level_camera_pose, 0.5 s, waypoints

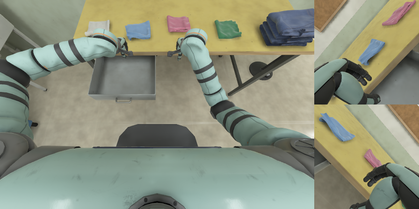R 114 441 435, 0 99 14, 0 -14 99, 50, tips 13 8 105, 18 71 105, 3 71 106. L -167 439 435, 0 99 14, 0 14 -99, 30, tips 13 -18 105, 18 -61 105, 3 -61 105. Base. Head 0 63. Camera 1323, 0 95 32, 100 0 0
R528610359500599514500486599050t500500500i500500500m500500500 L458610359500599514500514401030t500500500i500500500m500500500 B500500500 E500500

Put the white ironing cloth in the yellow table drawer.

R529610359500599512500488599051 L459610359500599515499515401030t500501500m499500500 B512529499 E500499
